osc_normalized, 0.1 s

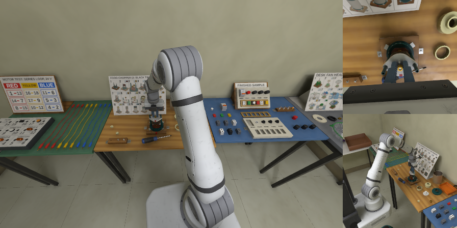R 583 117 125, -1 1 -100, -17 -98 -1, 14. Base. Camera 3 133 710, 69 -15 -71, -21 -98 0

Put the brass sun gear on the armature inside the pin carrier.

[0.001, 0.000, 0.006, 0.000, 0.000, 0.000, 0.54, 0.000, 0.000, 0.000]
